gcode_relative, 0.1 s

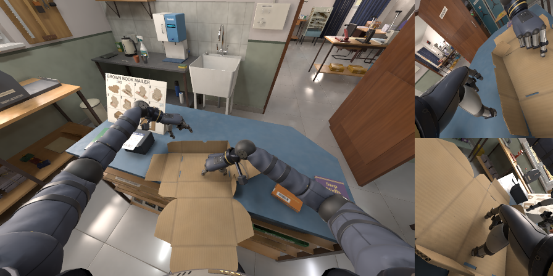R 454 -29 16, 15 1 -99, -1 100 1, 58, tips 14 -4 124, 14 94 126, 6 43 74, -10 40 66, -21 39 59. L 642 130 93, 5 -27 -96, -17 95 -27, 57, tips 15 2 124, 15 -96 125, 6 -44 74, -9 -41 66, -21 -39 59. Base. Head 0 46. Camera 127 -1 589, 70 0 -72, 0 -100 0

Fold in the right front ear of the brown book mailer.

T1 G91 G1 X0.0 Y0.0 Z0.0 A0.0 B0.0 C0.0 S56.5
T2 G91 G1 X0.4 Y0.5 Z-0.6 A0.0 B0.0 C0.0 S56.7
